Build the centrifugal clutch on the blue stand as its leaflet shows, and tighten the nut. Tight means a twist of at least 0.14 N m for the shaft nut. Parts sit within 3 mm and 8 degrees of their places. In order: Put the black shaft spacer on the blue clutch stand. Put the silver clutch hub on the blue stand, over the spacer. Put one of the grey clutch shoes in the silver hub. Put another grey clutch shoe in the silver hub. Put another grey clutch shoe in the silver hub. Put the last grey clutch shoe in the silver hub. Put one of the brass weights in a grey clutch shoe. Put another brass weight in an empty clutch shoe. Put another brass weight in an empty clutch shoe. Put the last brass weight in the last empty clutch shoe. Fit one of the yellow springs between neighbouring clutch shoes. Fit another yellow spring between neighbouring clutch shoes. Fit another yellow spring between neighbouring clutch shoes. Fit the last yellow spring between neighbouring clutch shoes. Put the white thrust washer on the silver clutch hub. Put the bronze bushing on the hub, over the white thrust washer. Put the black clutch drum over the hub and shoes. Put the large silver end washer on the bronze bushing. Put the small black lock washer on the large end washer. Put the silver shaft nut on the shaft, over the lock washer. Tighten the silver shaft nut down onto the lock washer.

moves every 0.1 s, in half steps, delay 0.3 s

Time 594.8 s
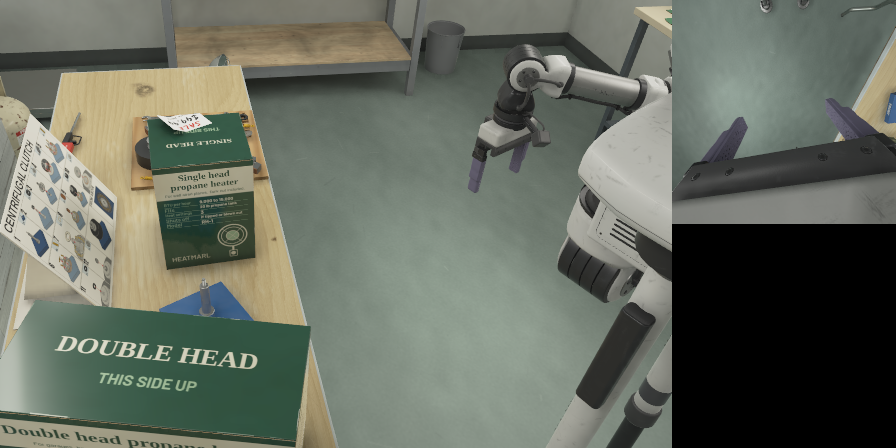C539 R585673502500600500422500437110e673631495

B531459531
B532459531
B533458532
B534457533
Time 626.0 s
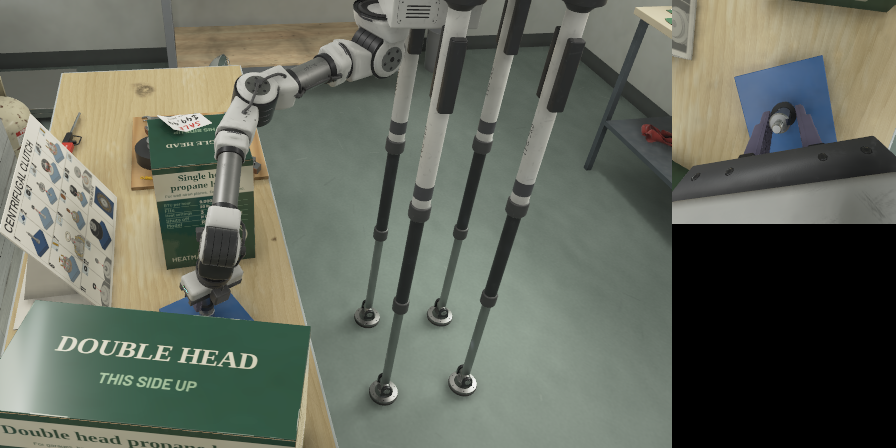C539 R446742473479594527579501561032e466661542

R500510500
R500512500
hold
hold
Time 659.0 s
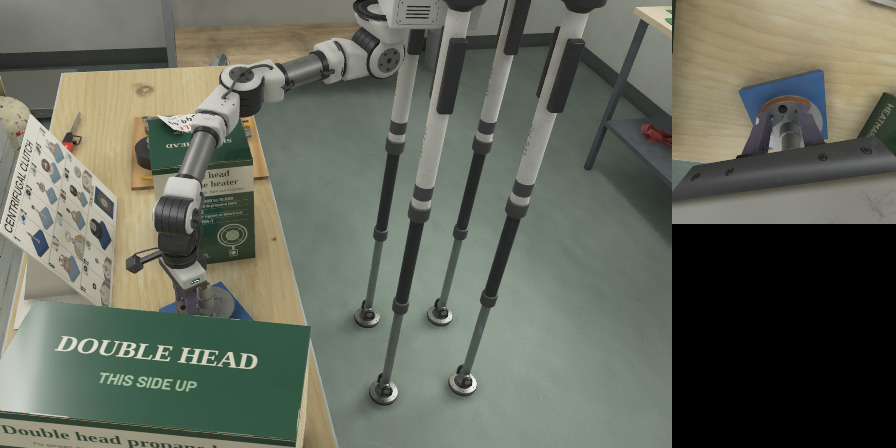C539 R437736466499600499440500580036e457661553

R504496504
hold
R500498500500498500500
R500500500
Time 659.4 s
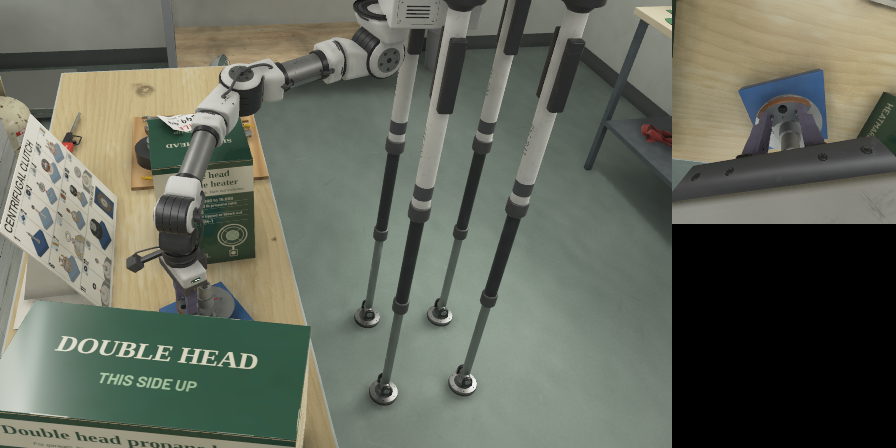C539 R438735467499600499440500580036e457660553

R500500500500500500500
R500502502
hold
R500504500
hold
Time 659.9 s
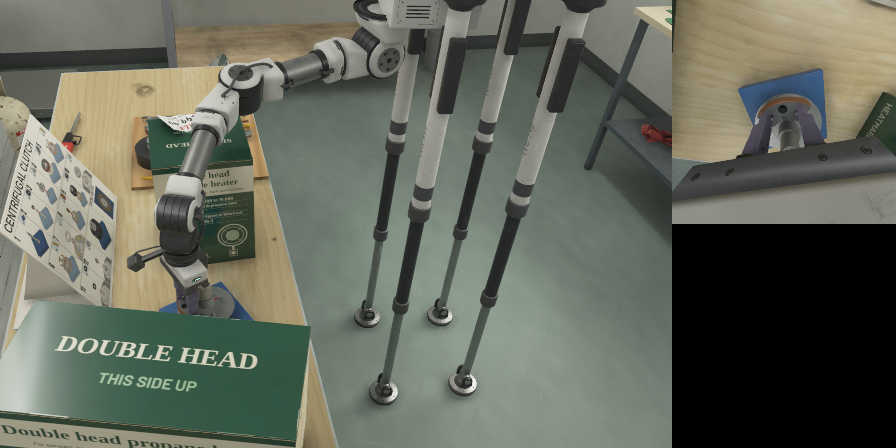C539 R438735467499600499439500579036e457660554

R502506500
R504510500
R504512500500498500500
R504518502
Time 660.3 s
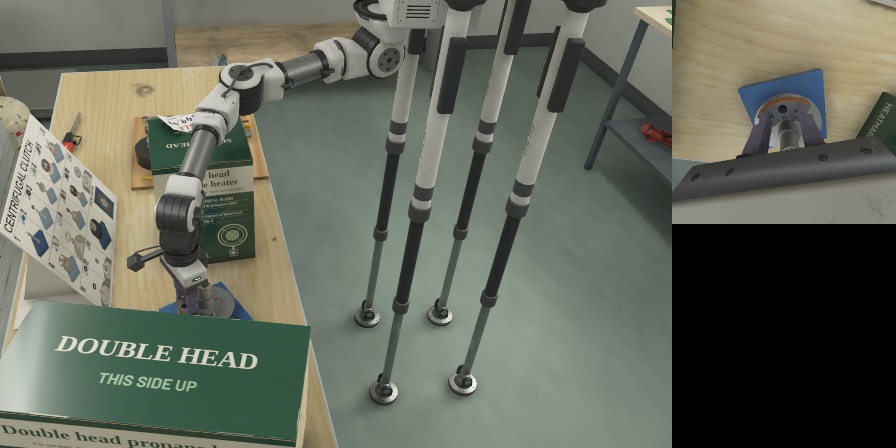C539 R438735467499600499439500579036e457660553

hold
R500500500
R502500500
hold
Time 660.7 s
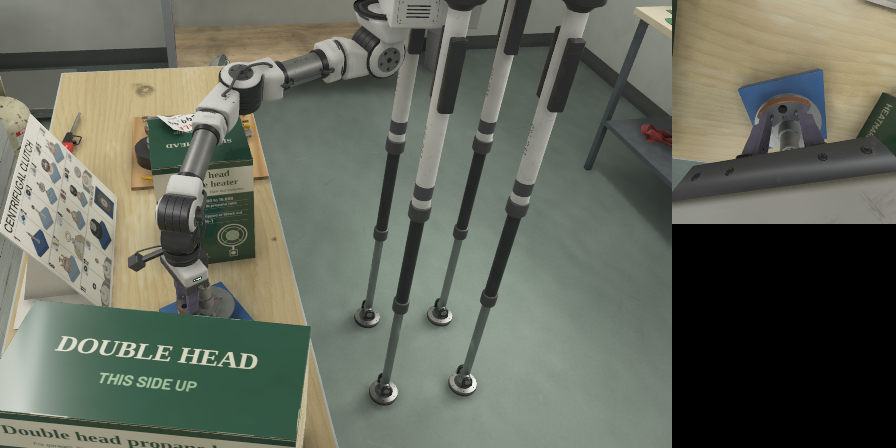C539 R438735467498600499439500579036e457660554

hold
hold
hold
hold
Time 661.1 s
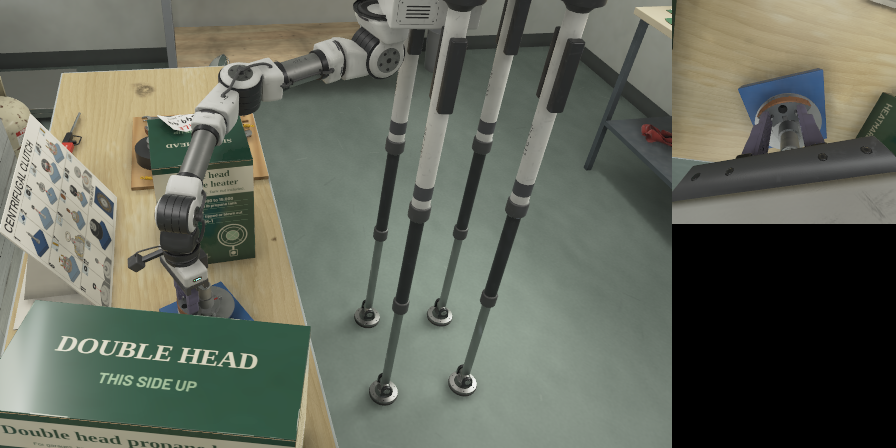C539 R438735467499600499439500579036e457660554

R502500500
R504498500
hold
R500500500
hold
R500502500
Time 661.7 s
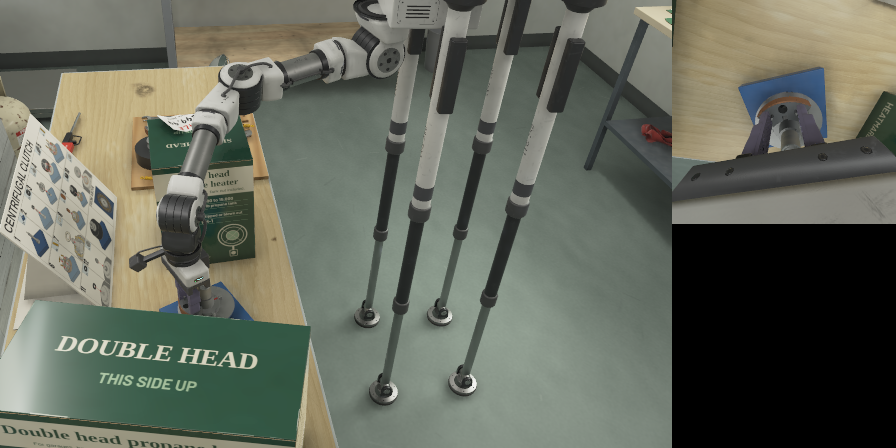C539 R439735467499600499439500579036e457660554

R500504500
hold
R500506500
R500508500
R502510502
R502514502
R502518502
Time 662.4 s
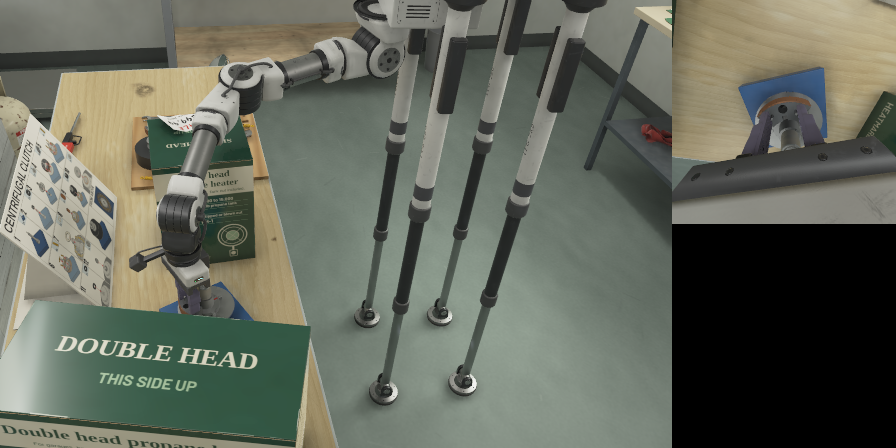C539 R439735467499600499439500579036e457660554

R500500500500500500500
hold
hold
hold
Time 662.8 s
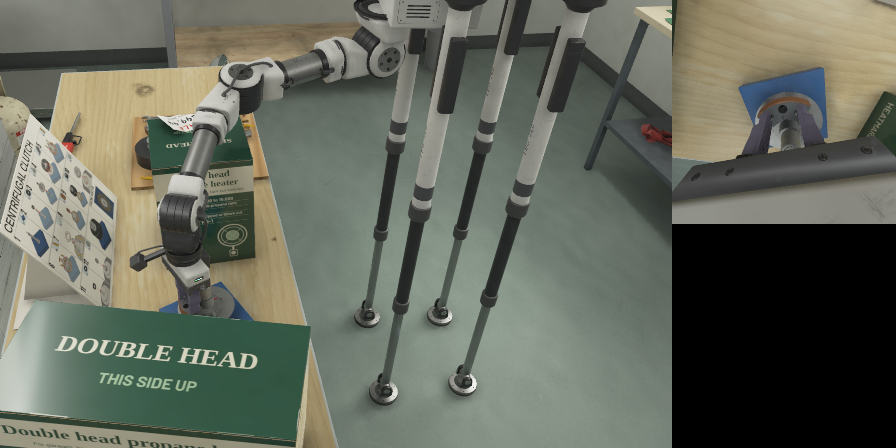C539 R439735467498600499439500579036e456660554

hold
hold
R502494502
R502490502
R496488498
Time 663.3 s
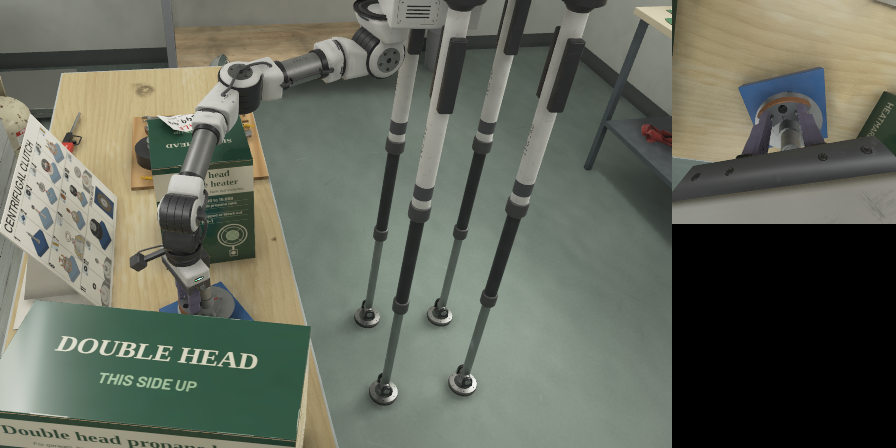C539 R439735467498600499439500579036e456660554

R492490496500502498500
R494494496
R498498498500502500500
hold
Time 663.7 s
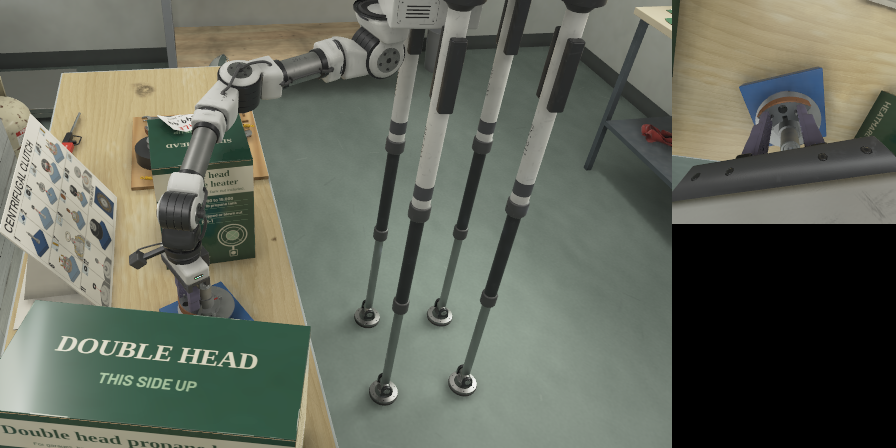C539 R438733467499600499439500579036e457659554

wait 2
R500502500
R498504500
R498508498498500502500
R500510498
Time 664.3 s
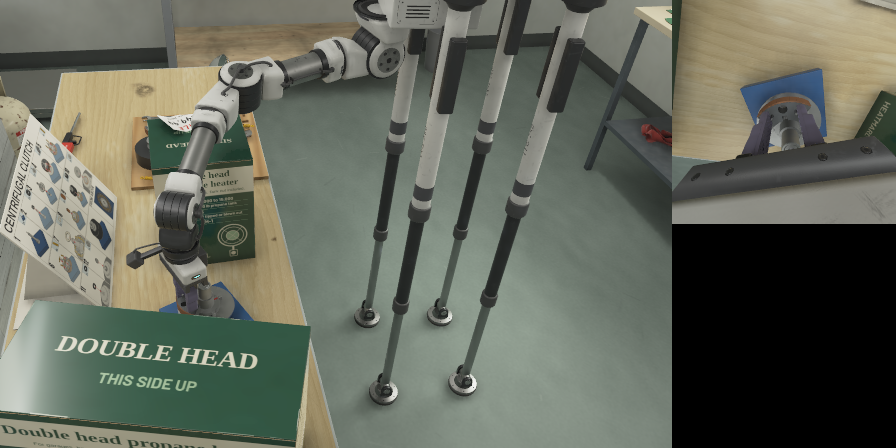C539 R438733466499600499440500580036e457659554

R502510500500500500500
R502508502
R502508502
R500508502
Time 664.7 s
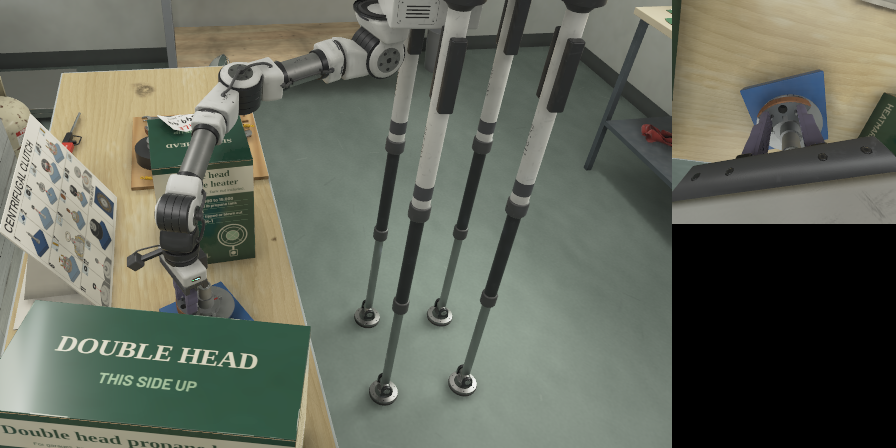C539 R438735466498600498440500580036e457660554

R500508502
R500504500
hold
hold
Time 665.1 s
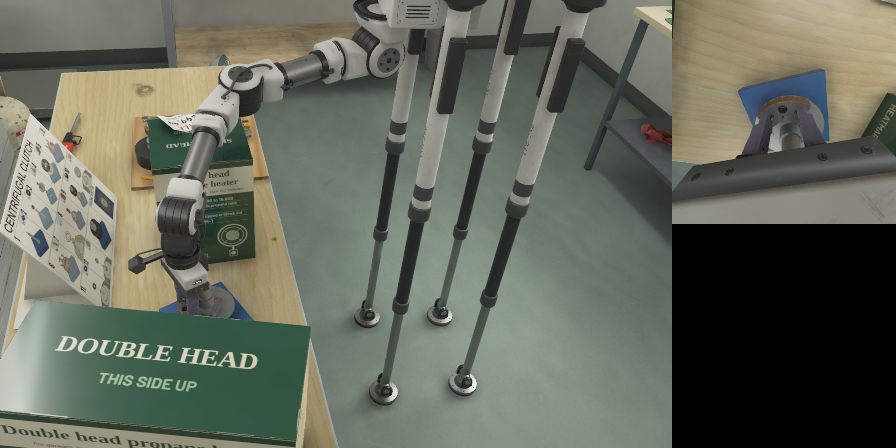C539 R438737466498600498440500580036e457661554

R500502500500500500510
R500502500500500500507
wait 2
R500502500
hold
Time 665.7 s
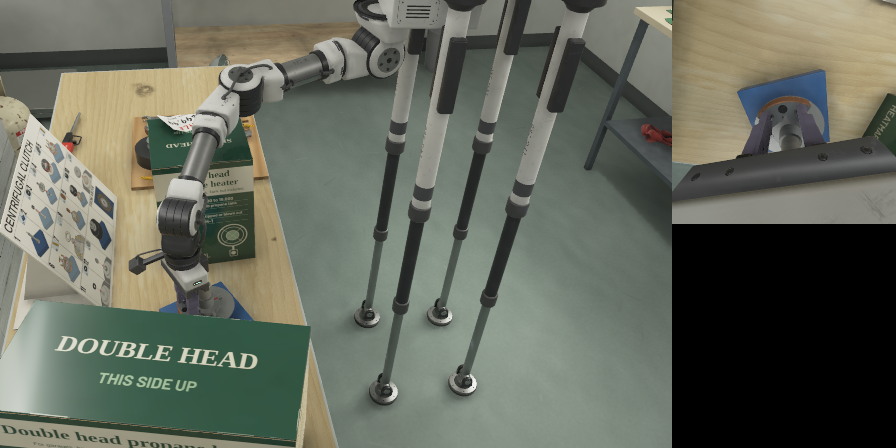C539 R438738466498600498440500580036e457661554

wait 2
R500490500
R500478500
R500456500
R500436500
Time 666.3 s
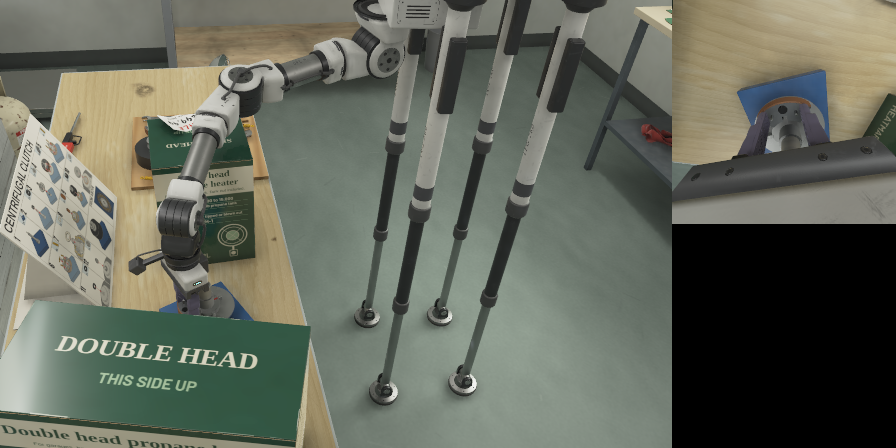C539 R438737466498600498440500580043e457661554

R500412500
R500398502500502498503
R498392510
R496394522500504500500
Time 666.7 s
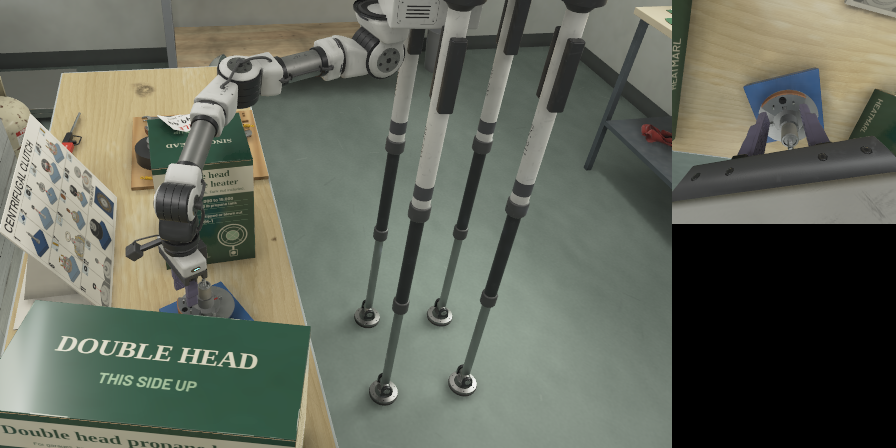C539 R438724466498600498440500580043e456654555

R491400538500504500500
R487406550
R487410560500504498500
R485414566
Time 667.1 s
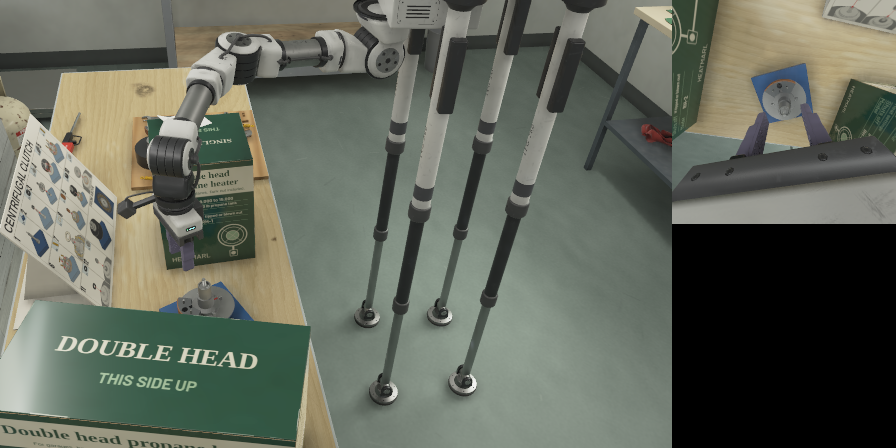C539 R437701471498600498442501581046e454642561

R485418572502504500500
R482426576502504500500
R480444586500504498500
R478464598
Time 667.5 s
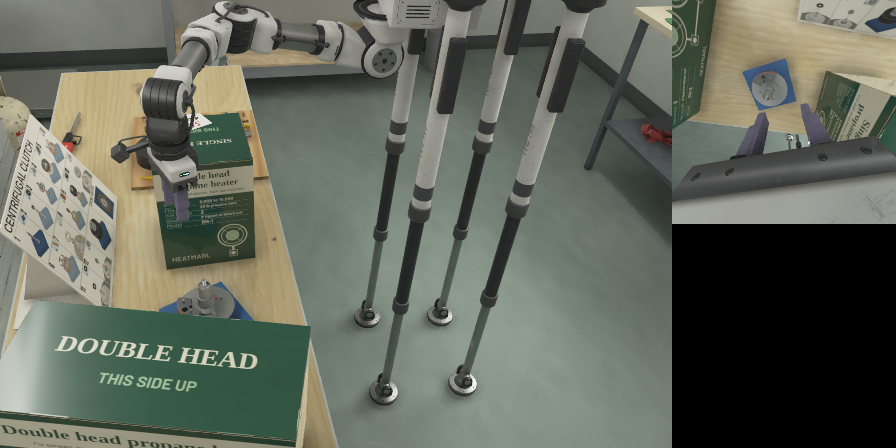C539 R434683485498600498444500583046e450631574

R476484606500504500500
R476494608
R476500608502504498500
R476500608502504498500
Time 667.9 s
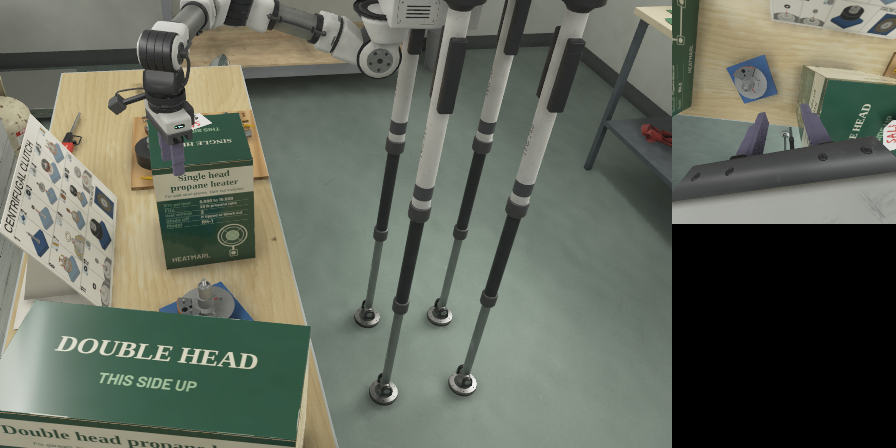C539 R430674505498600498446501584046e448626594

R474500605
R476500608500504500500
R476502608
R476500608500504498500
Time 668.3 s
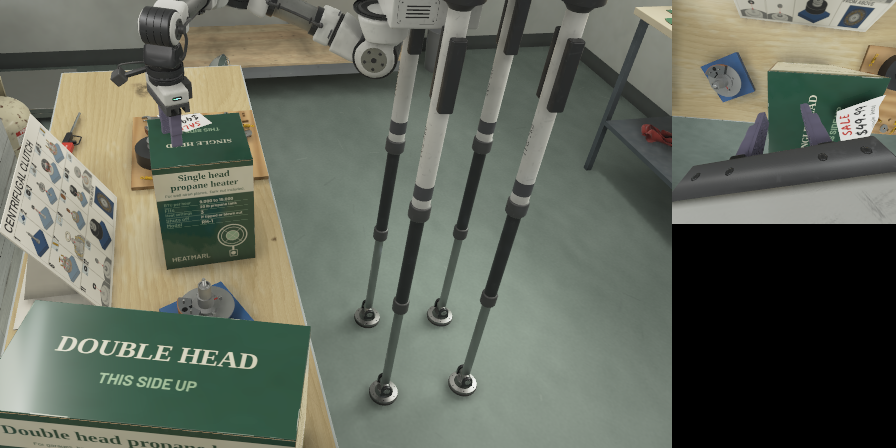C539 R424674529498600498448501586046e449625616

R476500608
R478500608502504498500e528512581
R478500608502504500500
R476502608500504500500
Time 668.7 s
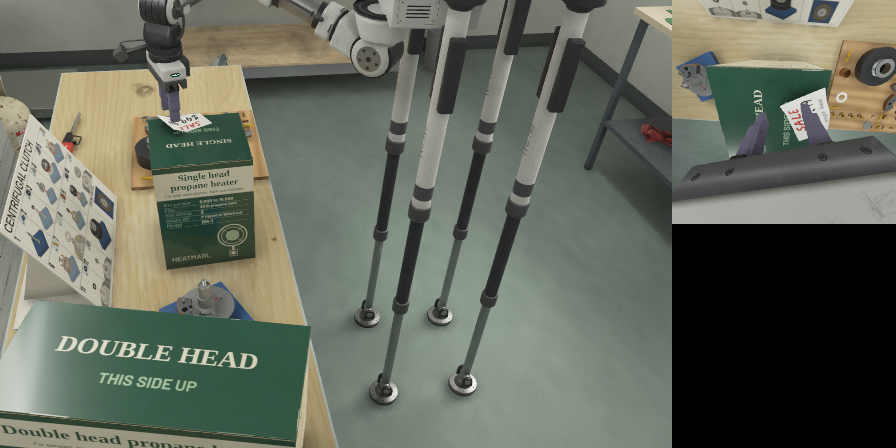C539 R419674552499600498450501587046e454625636

R476502608500504500500
R478506606
R478518604502504498500
R478530602
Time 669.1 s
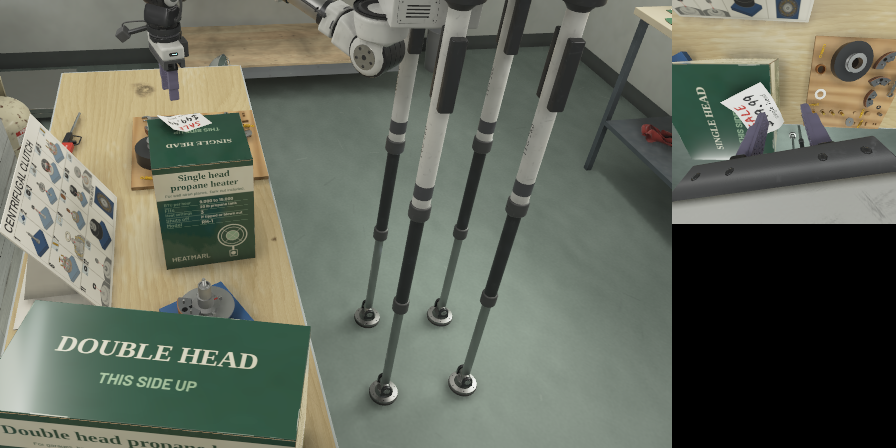C539 R415674575499600498453501588046e462628652

R478544598500504500500
R480554594500504500500
R482560590502504500500
R480562590502504500500
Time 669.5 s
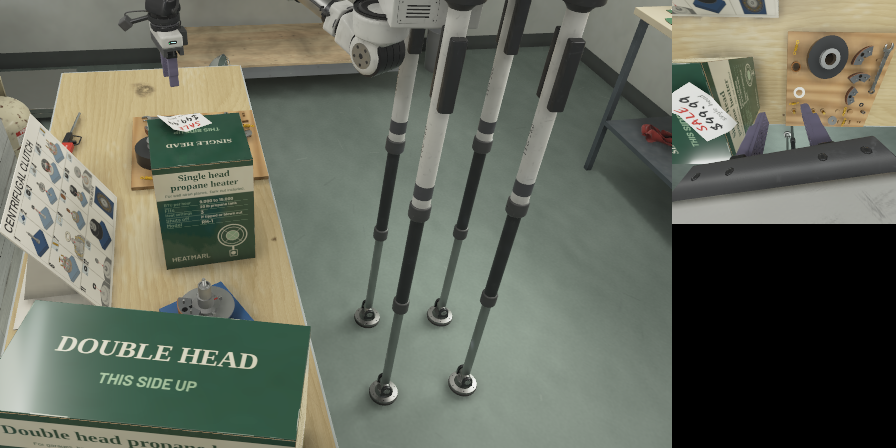C539 R410680597499600498455501589046e470633664

R480562590500504500500
R482562590500504500500
R482562588
R482562588502504500500
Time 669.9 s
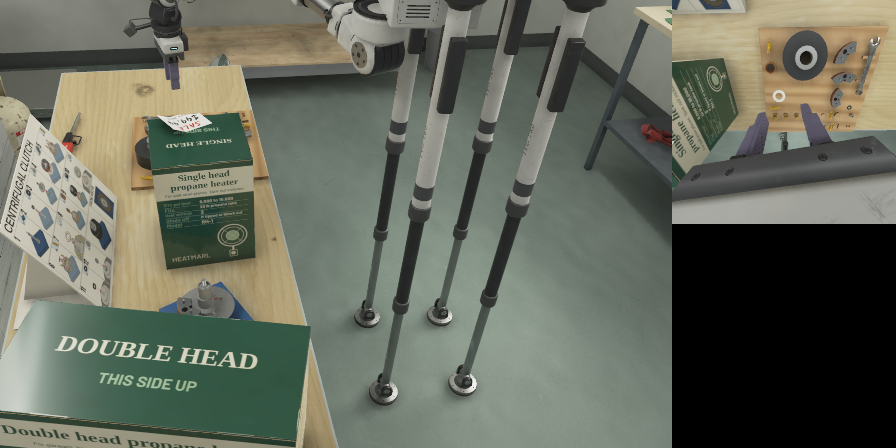C539 R406694616500600499458501591046e476640672

R480560588
R482560588500504500500e518540516
R482562588500504500500
R482566586500504500500
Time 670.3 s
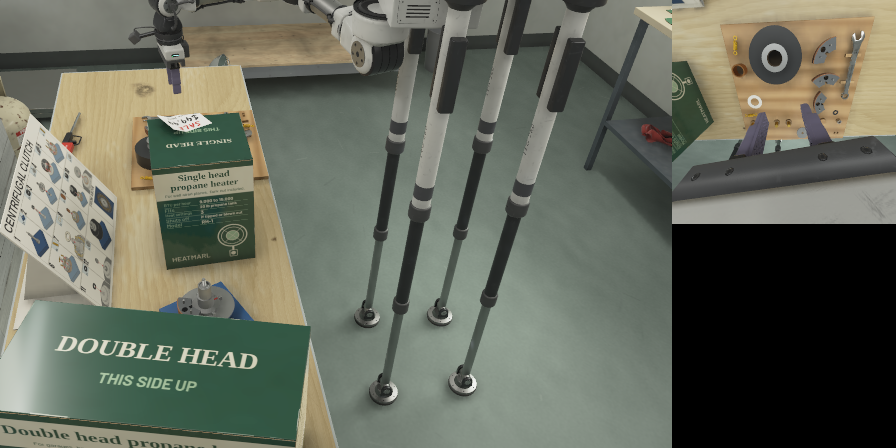C539 R402707635500600499460501592046e481647677

R484574576500504500500
R487584562
R491586538502502500500
R496584518502502500500
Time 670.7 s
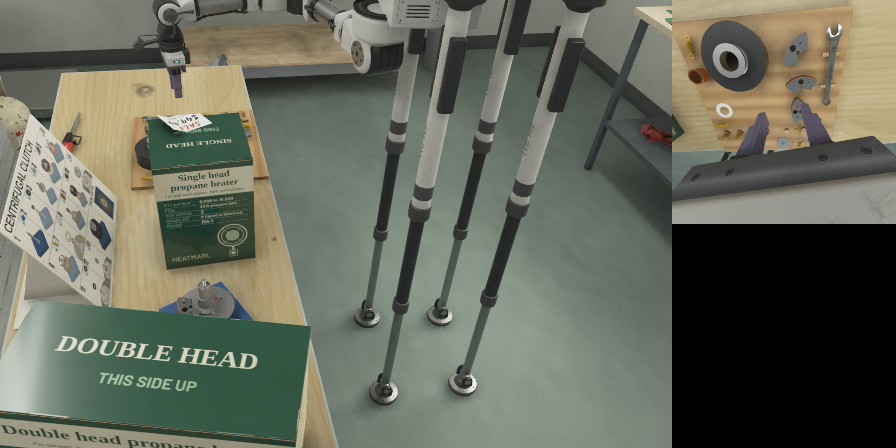C539 R398721653500600498463502593046e484656679

R498572504
R500556502
R500536500
R502522500
